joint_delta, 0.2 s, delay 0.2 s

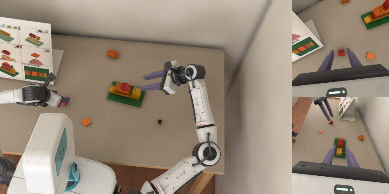R joints 93 44 -75 70 -53 84 -60, 558 -151 156, 2 72 -69, 100 -2 0, 42. L joints 101 61 -88 131 -102 80 58, 448 199 62, 44 -11 -89, -24 -97 0, 54. Torso joints 206. Base. Camera -165 -304 1520, 43 9 -90, 24 -97 2

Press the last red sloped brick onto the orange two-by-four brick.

L454506476514438470516500 B500500500
